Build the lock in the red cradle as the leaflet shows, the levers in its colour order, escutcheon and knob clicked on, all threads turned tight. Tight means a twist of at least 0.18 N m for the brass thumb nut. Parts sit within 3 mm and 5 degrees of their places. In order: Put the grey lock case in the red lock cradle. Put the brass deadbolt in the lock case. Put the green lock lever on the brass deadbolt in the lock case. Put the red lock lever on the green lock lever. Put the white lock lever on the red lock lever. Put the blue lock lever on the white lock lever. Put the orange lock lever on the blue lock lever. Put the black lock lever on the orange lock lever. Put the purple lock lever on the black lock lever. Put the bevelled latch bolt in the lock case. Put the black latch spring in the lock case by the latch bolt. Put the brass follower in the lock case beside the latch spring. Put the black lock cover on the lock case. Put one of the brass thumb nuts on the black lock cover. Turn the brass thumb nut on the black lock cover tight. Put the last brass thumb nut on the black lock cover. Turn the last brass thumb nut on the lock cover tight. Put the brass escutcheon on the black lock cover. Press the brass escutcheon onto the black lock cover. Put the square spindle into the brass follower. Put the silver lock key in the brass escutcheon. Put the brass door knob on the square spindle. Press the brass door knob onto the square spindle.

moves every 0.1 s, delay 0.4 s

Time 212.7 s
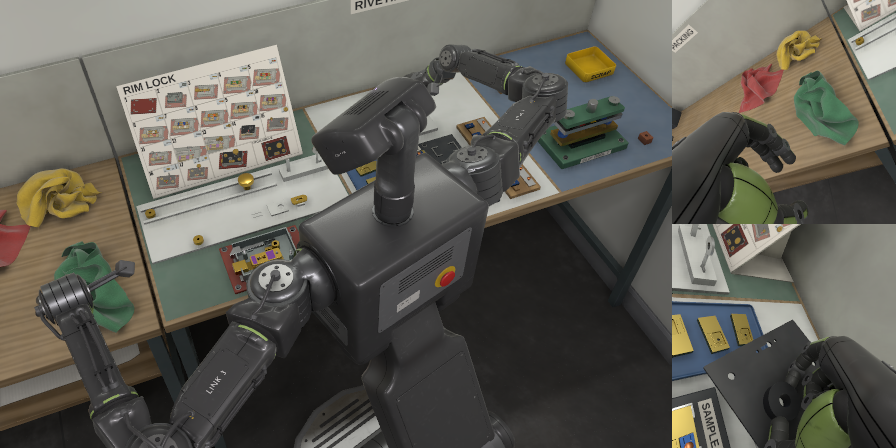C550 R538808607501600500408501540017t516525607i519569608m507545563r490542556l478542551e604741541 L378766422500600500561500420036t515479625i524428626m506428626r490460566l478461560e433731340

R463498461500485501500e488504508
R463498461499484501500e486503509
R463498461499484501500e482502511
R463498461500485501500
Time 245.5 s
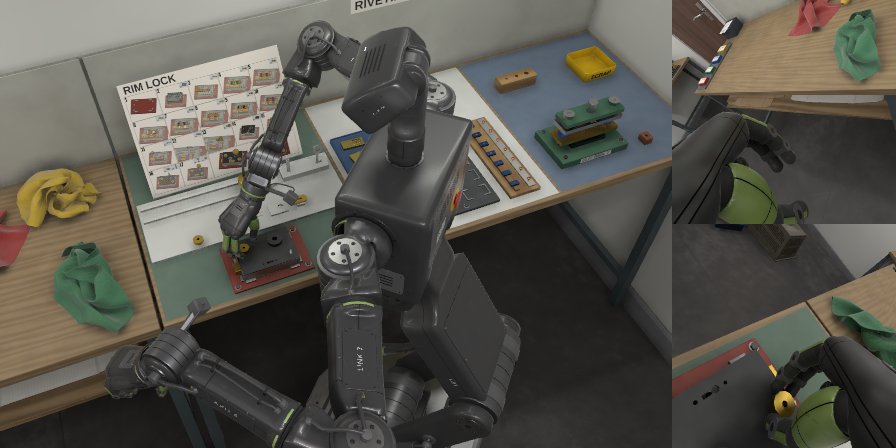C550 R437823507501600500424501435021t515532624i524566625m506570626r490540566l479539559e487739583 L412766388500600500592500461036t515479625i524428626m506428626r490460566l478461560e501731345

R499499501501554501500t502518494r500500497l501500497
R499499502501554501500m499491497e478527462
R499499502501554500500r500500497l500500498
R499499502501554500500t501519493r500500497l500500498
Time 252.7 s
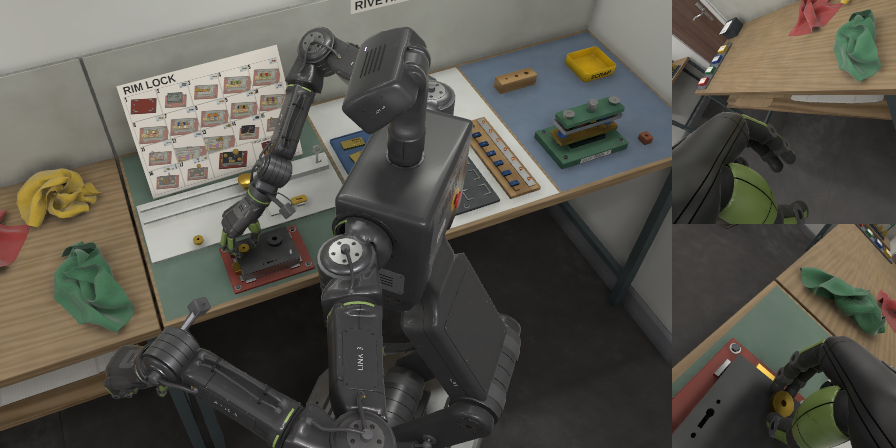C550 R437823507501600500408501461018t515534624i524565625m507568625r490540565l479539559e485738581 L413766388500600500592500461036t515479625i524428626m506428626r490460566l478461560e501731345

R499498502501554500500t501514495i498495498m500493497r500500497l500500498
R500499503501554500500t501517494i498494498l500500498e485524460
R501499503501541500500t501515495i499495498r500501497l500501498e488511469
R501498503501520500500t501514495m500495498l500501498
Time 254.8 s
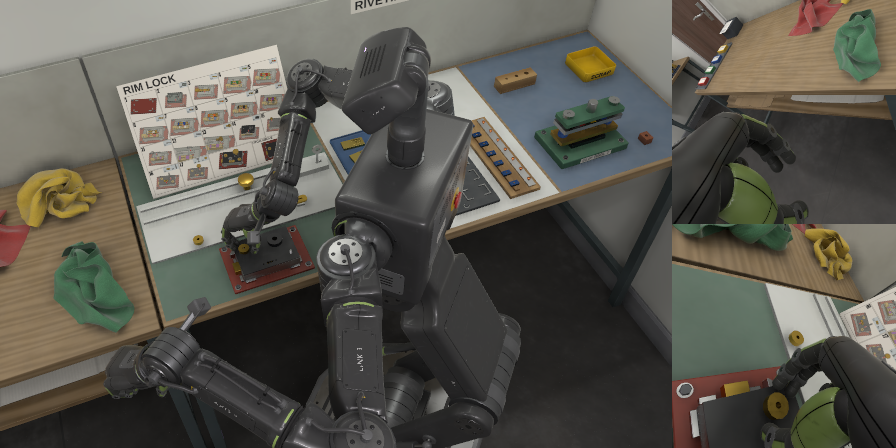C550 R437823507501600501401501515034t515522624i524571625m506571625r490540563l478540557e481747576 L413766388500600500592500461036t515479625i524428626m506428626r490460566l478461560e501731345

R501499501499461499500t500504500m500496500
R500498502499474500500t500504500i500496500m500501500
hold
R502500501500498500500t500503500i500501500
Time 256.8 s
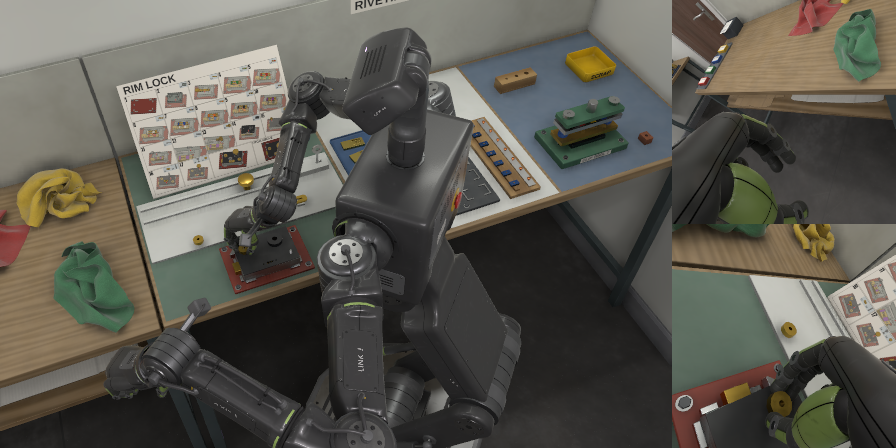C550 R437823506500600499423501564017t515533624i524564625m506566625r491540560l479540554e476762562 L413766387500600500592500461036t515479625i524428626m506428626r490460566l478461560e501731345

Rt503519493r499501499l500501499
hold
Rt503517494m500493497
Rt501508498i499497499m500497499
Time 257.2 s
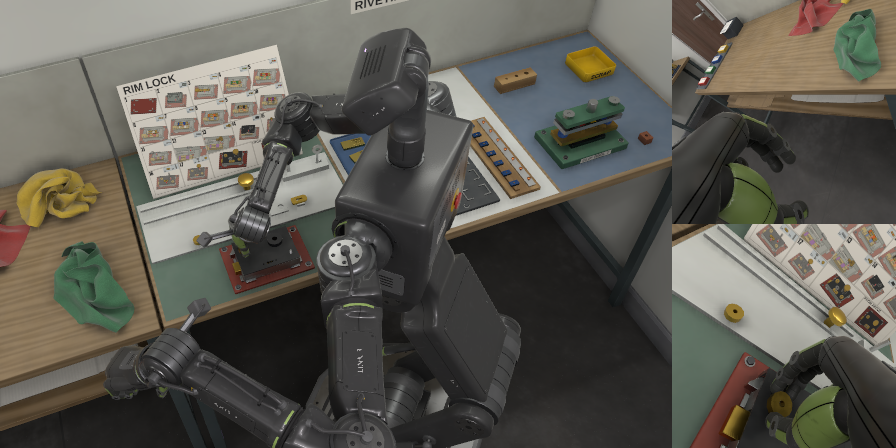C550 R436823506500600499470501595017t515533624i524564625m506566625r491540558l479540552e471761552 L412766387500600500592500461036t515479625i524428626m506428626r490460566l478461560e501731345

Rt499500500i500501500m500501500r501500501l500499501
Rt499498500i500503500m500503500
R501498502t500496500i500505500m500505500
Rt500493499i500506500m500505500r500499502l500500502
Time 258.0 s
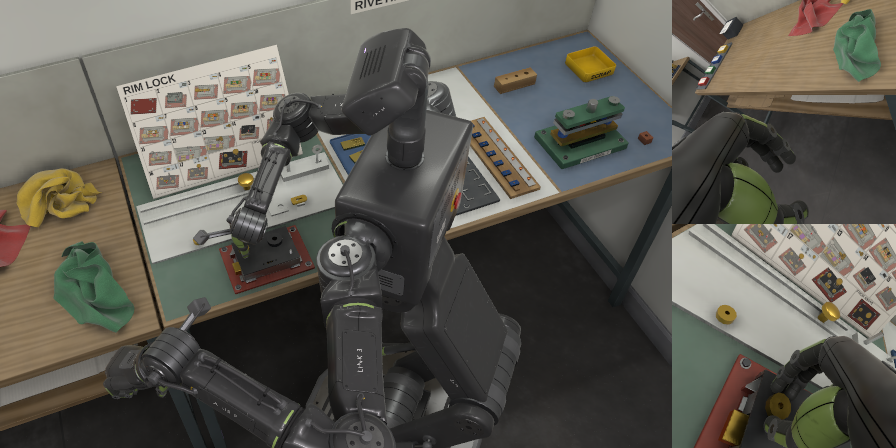C550 R436823506500600500473500596025t515528624i524568625m506570625r491541558l478540553e471760552 L412766388500600500592500461036t515479625i524428626m506428626r490460566l478461560e501731345

Rr500500502l500500502
Rr500500502
R501499500500485500500r500500502l500500501
R501499500500465500500r500500502e502482518
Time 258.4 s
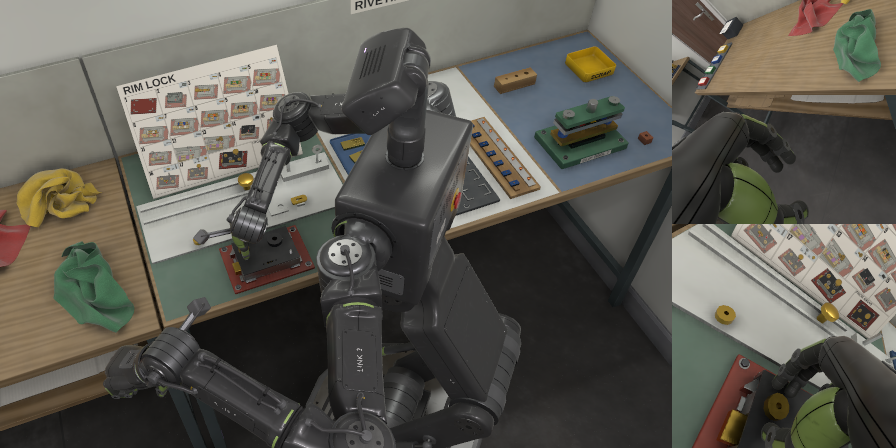C550 R437822506500600500472500596033t515523624i524571626m506571625r490540562l479539558e471760552 L412766388500600500592500461036t515479625i524428626m506428626r490460566l478461560e501731345

R502499501500454500500r500500502
R503499501500452500500e509475531
R503499501500451500500
R502498501500451500500e516475532
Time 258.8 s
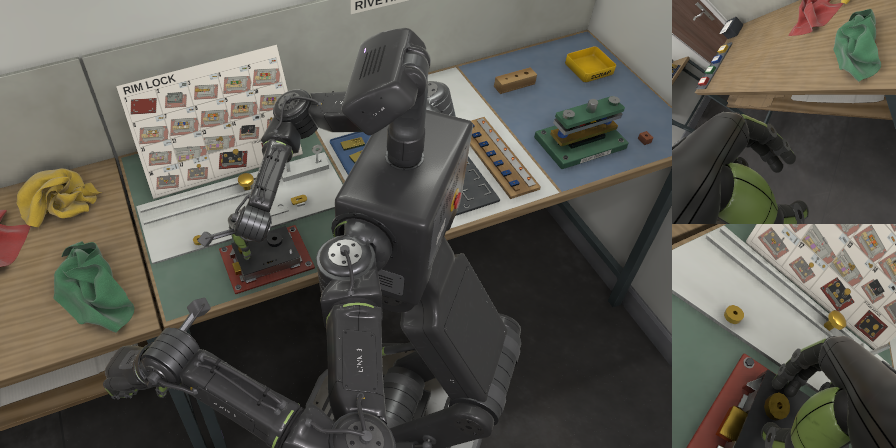C550 R436822506500600500449500586033t515523624i524571626m507571625r490540565l479539559e471757556 L412766387500600500592500461036t515479625i524428626m506428626r490460566l478461560e501731345

R502499500499452500500
R502499500499452500500e518474527
R502499501500452500500
R501498502500451500500t500501501i500497500m500498501e509466511
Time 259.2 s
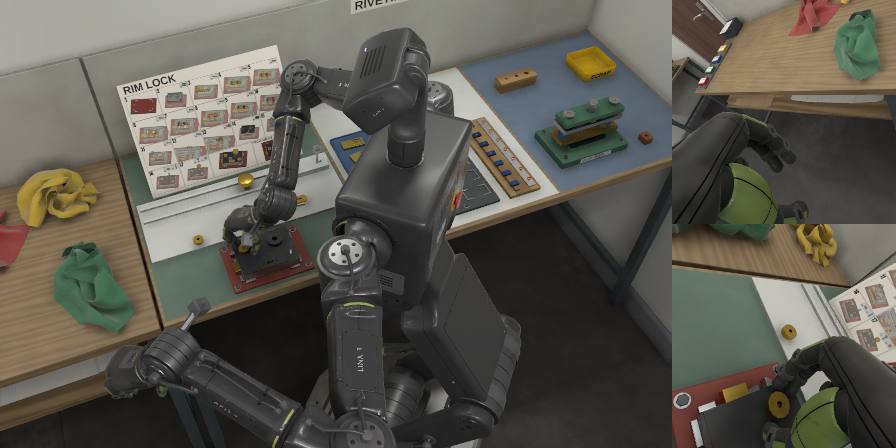C550 R437822506500600501404500529033t515523624i524571626m507571625r490540566l479539559e476746570 L413766388500600500592500461036t515479625i524428626m506428626r490460566l478461560e501731345

R501499502499453499500t500503501i500494500m500496501
R501499501499457499500t500504500m500495500e490458484
R500499500499466500500t500506500i500497500m500499500
R500499500499483500500t500506499i500500499m500500499
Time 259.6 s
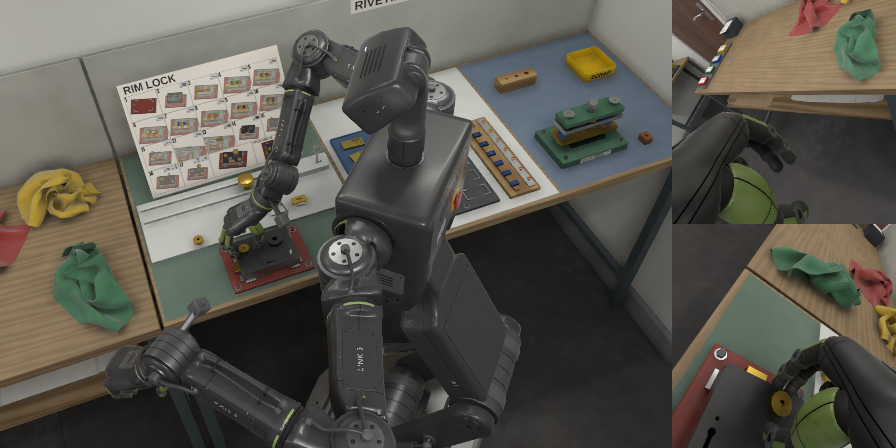C550 R438823506500600501410501456033t515523624i524570626m507571625r490540566l479539559e482733579 L413766388500600500592500461036t515479625i524428626m506428626r490460566l478461560e501731345

R501500501t500504500i500501500
Rt500504500
R501500500499505500500e505515511
R501500498500519500500t500504500e517540529
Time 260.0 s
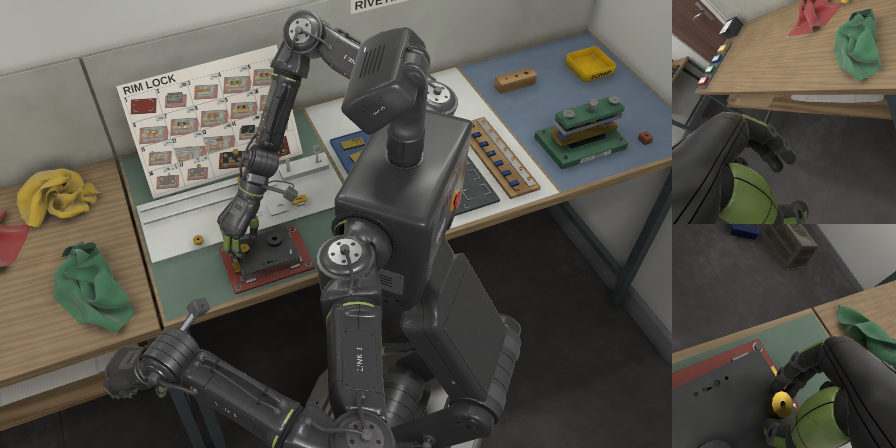C550 R437823507500600501440501420025t515528624i524566626m506569626r490540566l479539559e479720572 L412766387500600500592500461036t515479625i524428626m506428626r490460566l478461560e501731345

R502500499500531500500t501502499i499497499m500499499
R501498501500540501500t501510497i499494499m500495499r500500498l500501499e517555518
R499498501501546501500t502516494i499491497m500492497r500500497l501500497
R499499500501548501500t502518493i499489497m499490497e494537489
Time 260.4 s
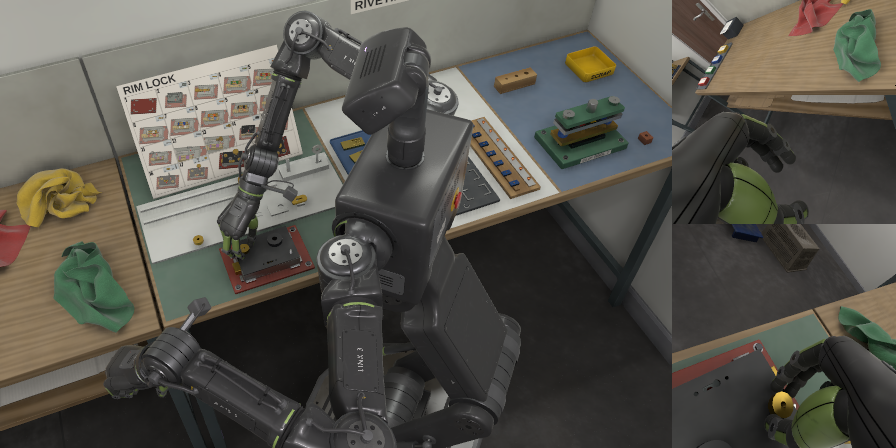C550 R437823507501600500436501423022t514531625i524567626m506570625r490540566l479539559e479721572 L413766388500600500592500461036t515479625i524428626m506428626r490460566l478461560e502731345

R499499501501549501500t501514495i499492497m499492497r500500497l501501497e485530478
R499499501501549501500t501511496i499494498m499494498r500500497l501500497
R499499502501550501500e481526467
R500499503501550500500r500500497l500500498e480519463
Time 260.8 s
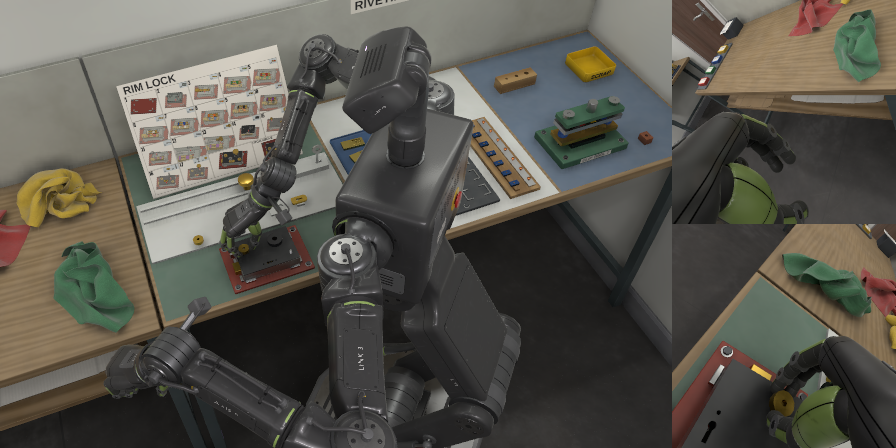C550 R438823506501600500403501475017t515535623i524564625m507568625r490540564l479539557e485743581 L413766388500600500592500461036t515479625i524428626m506428626r490460566l478461560e501731345

R500499503501549500500l500500498e482516462
R500499503501549500500t501514496r500501497e486517464
R500499503501549500500t501516495i498493498m500494498l500501498e486507466
R501498503501536500500t501518494i498492498m500493498e488499475
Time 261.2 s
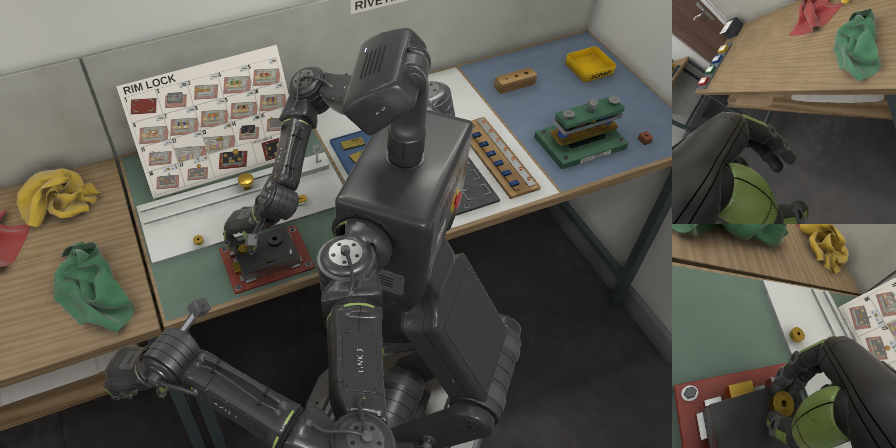C550 R437823505501600499417501556017t516534623i524564625m506567624r490540560l479539554e477758565 L412766387500600500592500461036t515479625i524428626m506428626r490460566l478461560e501731345

R502498503501516500500t501519493r499501499
Rl500501499
Rr500501499
Rt500518494r500501499
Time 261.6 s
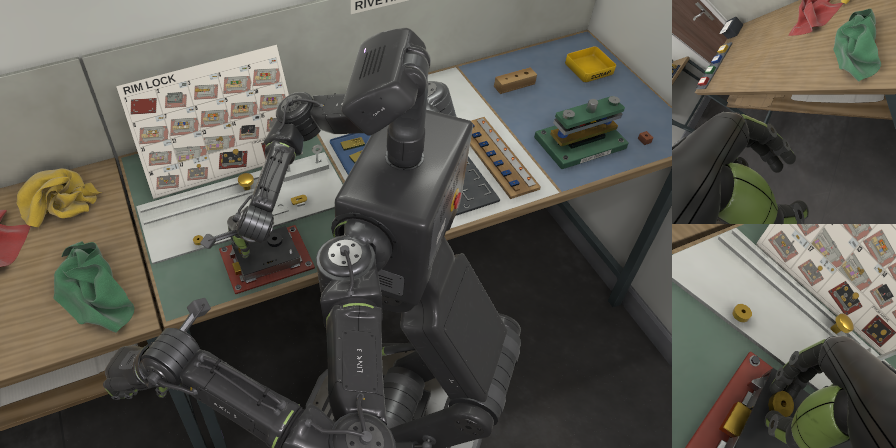C550 R436823505500600499469501595016t516534624i524564625m506567624r490541557l479540552e471761552 L412766387500600500592500461036t515479625i524428626m506428626r490460566l478461560e501731345

R502499503501500500500t500509497i499496499m500497499
Rt500499500i500501500m500501500r500500501l500499501
R503498503t500498500i500503500m500503500r500499501
R502497503t500496500i500505500m500505500e498493501
R502497502500486500500t499492500i500506500m500505500r500499502l500500502e496480507
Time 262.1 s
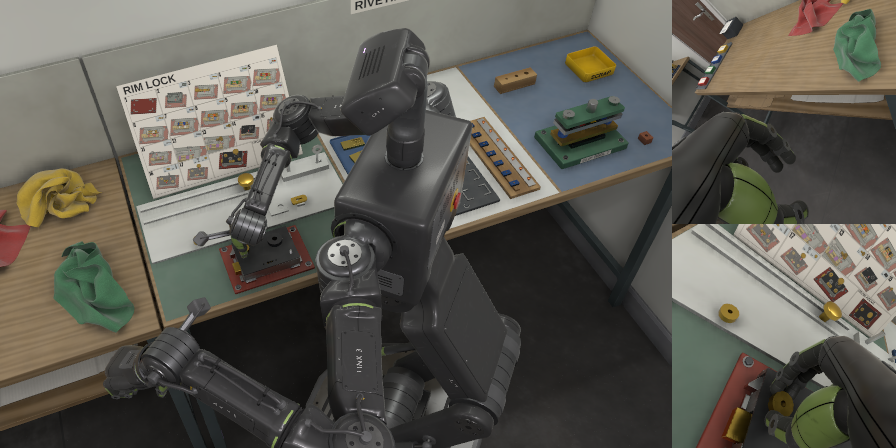C550 R436823505500600499472501596016t516534624i524564625m506567625r490542556l478541551e471762551 L412766388500600500592500461036t515479625i524428626m506428626r490460566l478461560e501731345

R502498501500467500500t498492500i500504500m500501500r500500504
R502499501500455499500r500499504l501499505
R502499501500451499500t499497500
R502499501500451500500r500500502l500500502
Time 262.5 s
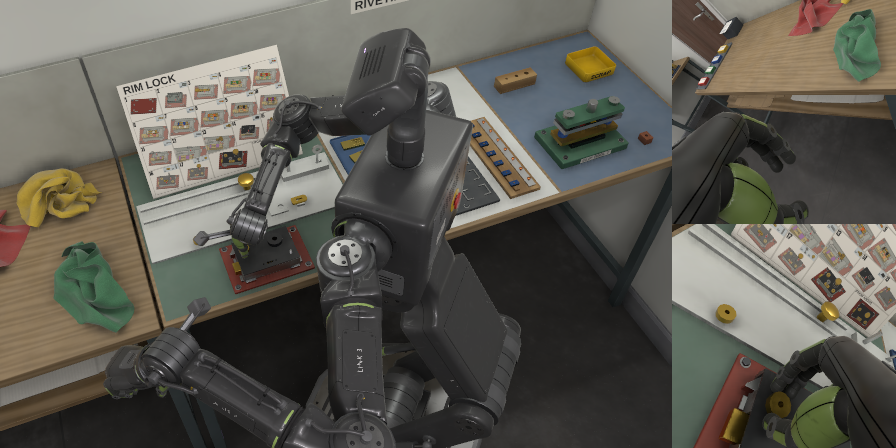C550 R436823506500600500470500596025t517529624i524568625m506571625r490541557l478540552e470758552 L413766388500600500592500461036t515479625i524428626m506428626r490460566l478461560e501731345

R503499501499451500500r500500502l500500502e516476532
R503499500499451500500r500500502
R502499500499451500500r500500502l501499503e519474529
R501499501500451500500r500500502l500500502
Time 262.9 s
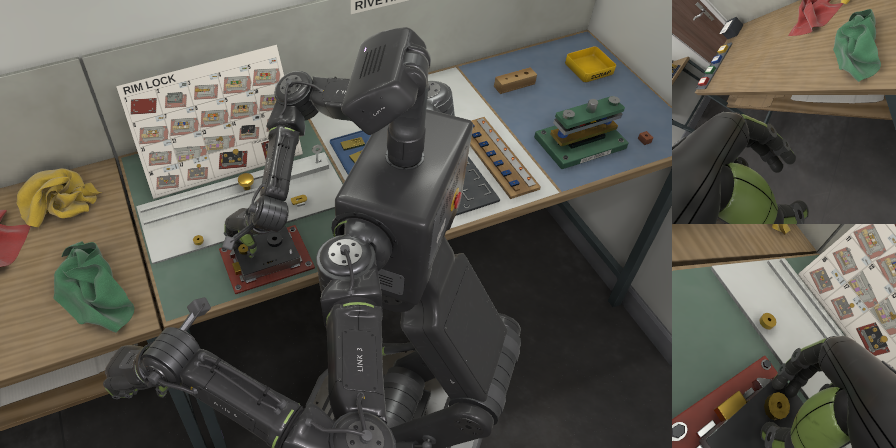C550 R437823506500600501417500556033t515523624i524571625m506571625r490540562l479539557e474749565 L413766388500600500592500461036t515479625i524428626m506428626r490460566l478461560e501731345

R501498502500451500500r500500502l500500501e510467512
R501499502499453499500t500504500i500496500m500496500
R501499501499456499500e490457484
R500498501499464500500t500504500i500496500m500501500
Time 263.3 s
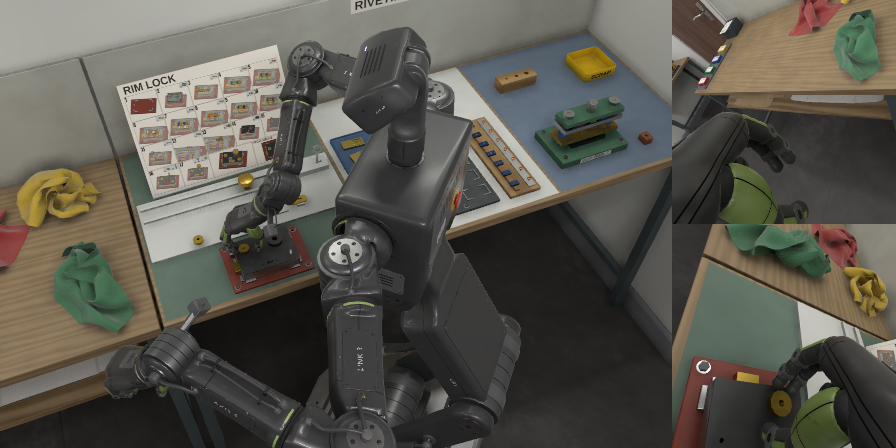C550 R437823506500600501401500485033t515523624i524571625m506571625r490540564l479539559e481737577 L412766388500600500592500461036t515479625i524428626m506428626r490460566l478461560e501730345

R500499500499481500500t500504500i500496500
R500500500i500496500
Rt500503500i500496500
R502500500499506500500t500503500i500496500e507516514
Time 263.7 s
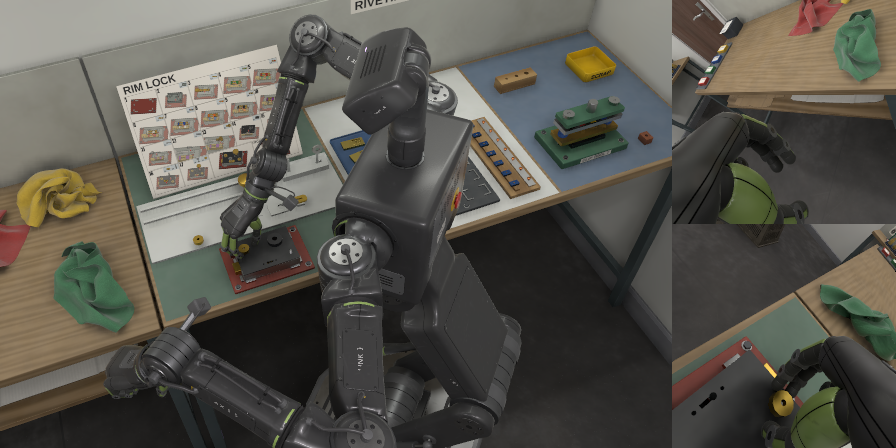C550 R437823507500600501433501425027t515526624i524567625m506569625r490540566l478539559e478720572 L412766388500600500592500461036t515479625i524428626m506428626r490460566l478461560e501731345

R502500499500520500500t500503500i500501500m500501500e519542532
R502500501500532500500t500503500e522554533
R501499502500541501500t500501500i499499500m501500500
R499498501501546501500t500508497i499493498m500495499r500500499l501500499e504544501
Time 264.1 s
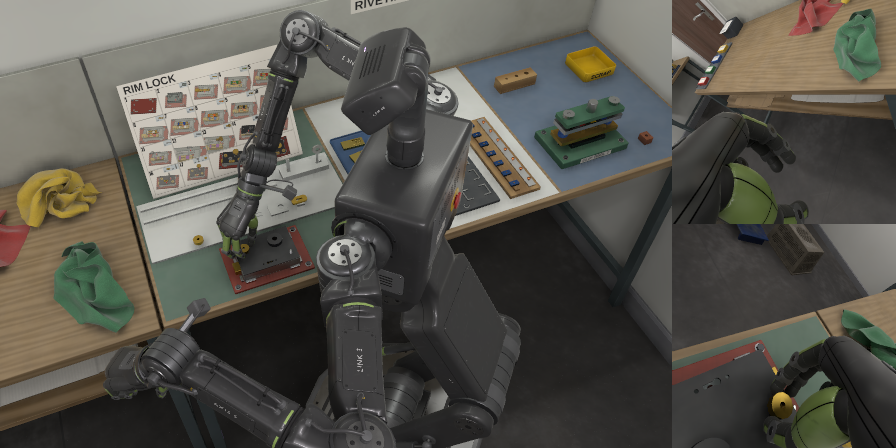C550 R437823507500600500440500420023t515529624i524564625m506571625r490540566l478539559e479721572 L413766388500600500592500461036t515479625i524428626m506428626r490460566l478461560e502731345

R498499501501549501500t501514495i498489497m500492498r500500497l501500497
R498499501501550501500t502517493i498487496m499491497e484529477
R499499502501550501500t501513496i498491498m500495499r500500497
R499499503501549501500t501511497m500496499r500500497l501500497e481526466
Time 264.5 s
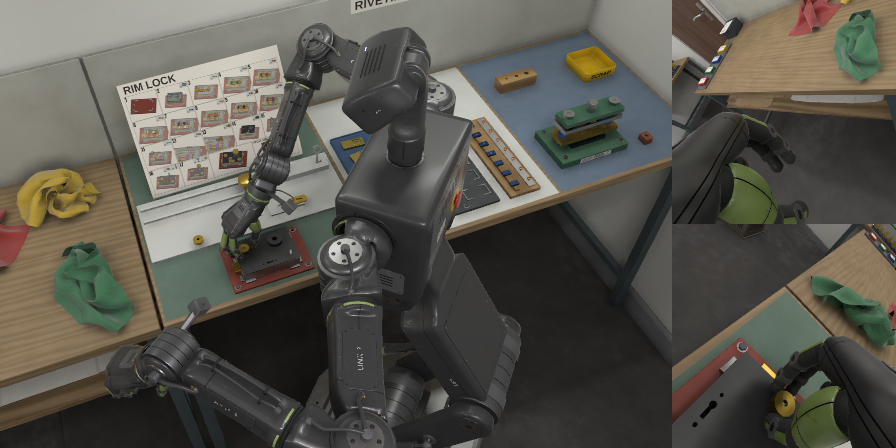C550 R438823506501600499409501459022t515532624i524565626m506572625r490540566l478539559e485743581 L413766388500600500592500461036t515479625i524428626m506428626r490460566l478461560e501731345

R500499504501549500500t501513496i498492498m500496499e482521465
R501499504501549500500t501516494i498490496m500495498r500500497e483517463
R501499504501550500500t501518493m500494498r500500497l500500498e487519463
R501500504501549499500e486508465
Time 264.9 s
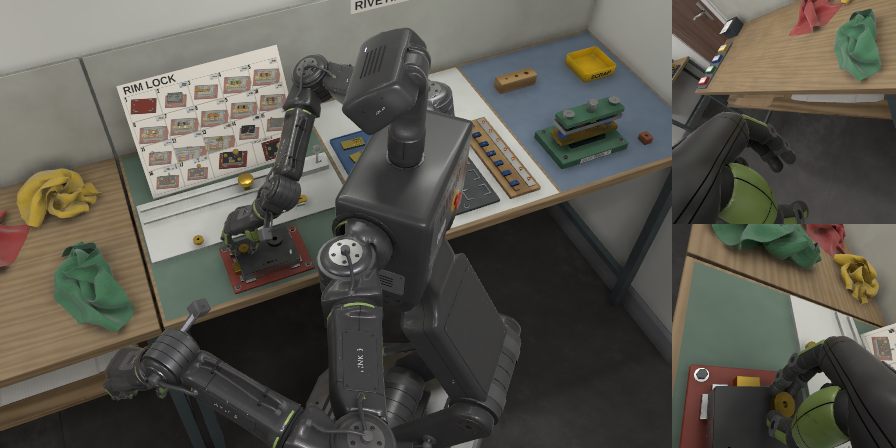C550 R437823505500600499403501523015t516534623i524562625m506568624r490540563l479539557e480753572 L412766387500600500592500461036t515479625i524428626m506428626r490460566l478461560e501731345

R503499504501534499500t501518494i497489497m500493498r500501498l500501498e488497476
R503499504501515500500e494495490
hold
R504499503t500519493m500494498r499501499l500501499
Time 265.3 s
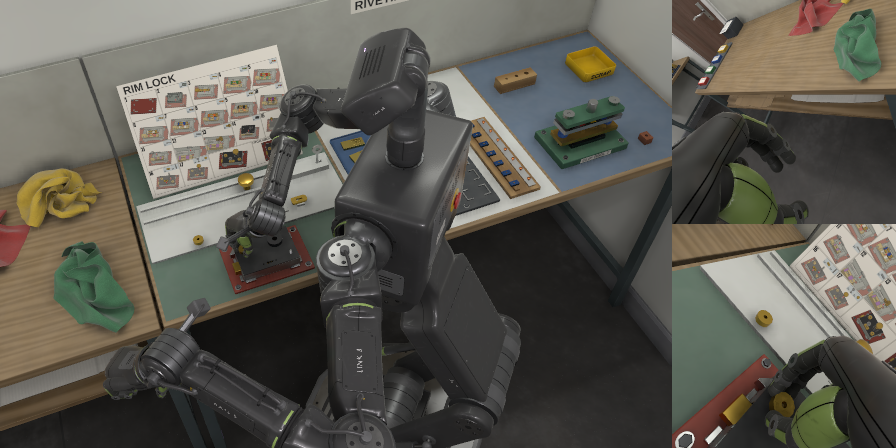C550 R436823505499600499444501583015t516534623i525561625m506567624r491540559l479539554e474762557 L412766387500600500592500461036t515479625i524428626m506428626r490460566l478461560e501731345

Rt500518494i498491497m500495499
Rt500508498i499496499m500498500
Rt500499500i500501500m500501500r501499501l500499501
R504499503t500497500i500502500m500502500
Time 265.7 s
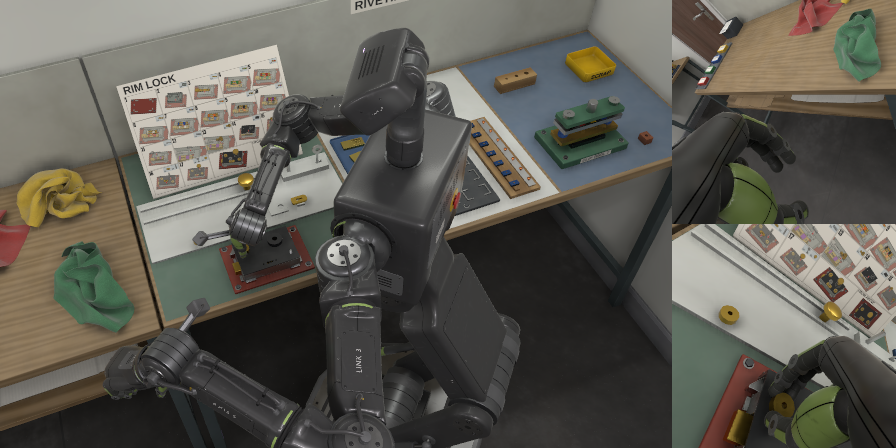C550 R436823505499600499473500596015t516533624i524561626m506566624r491540558l479540552e471761551 L412766388500600500592500461036t515479625i524428626m506428626r490460566l478461560e502730345

R503498503500499499500t500496500i500504500m500504500
R503498502500484499500t498493500i500509499m500506500r500500502l500500502
R502498501500464499500t497492500i499509499m500503500r500499503l500500502
R502499501500454500500i499505499m500500501r499501505l500499505e505476527
R503499500500451500500t499497500i499501500r499500504
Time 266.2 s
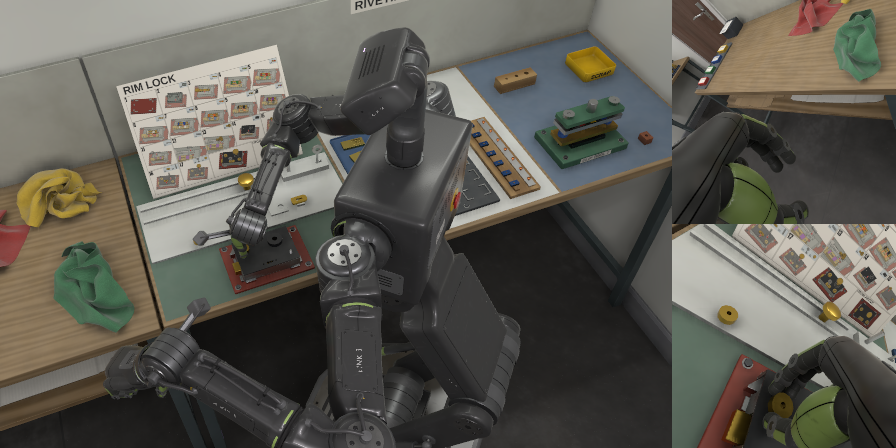C550 R436823506499600500473500596021t518530624i525564626m506568625r491540558l479540552e471761551 L412766388500600500592500461036t515479625i524428626m506428626r490460566l478461560e502731345

R503499500500451500500l500500503e512475531
R502499501500451500500t500501500r500500502l501500502
R502499501500452500500i500499500r500500502e518475532
R502499501500452500500r500500502l500500502
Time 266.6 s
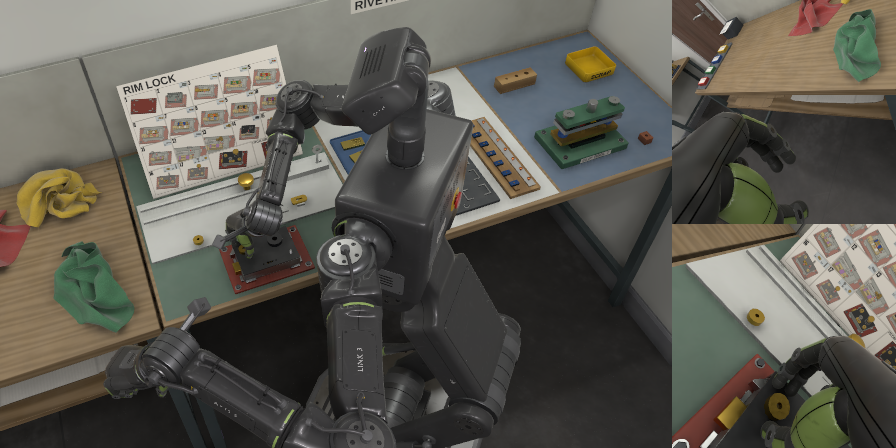C550 R437823506500600500434500575034t515523624i524572625m506572625r491540561l478540555e473755559 L413766388500600500592500461036t515479625i524428626m506428626r490460566l478461560e501731345

R502499501499452499500r500500502l500500501e515470521
R502499501499451499500t500502500i500498500m500497500
R501499501499453500500t500504500i500495500m500494500
R501499501499457500500t500504500m500499499
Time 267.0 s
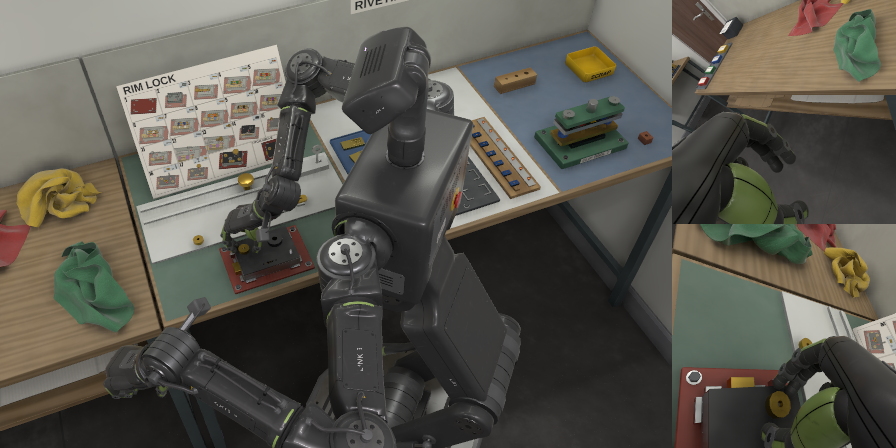C550 R437823506500600501400500502033t515523624i524571625m506571626r490540565l479539559e481742576 L412766388500600500592500461036t515479625i524428626m506428626r490460566l478461560e501731345

R500498501499466500500t500504500i500495500m500500499e484459474
R499499501499483500500t500504500i500495500
R500500501i500495500
Rt500503500i500499500
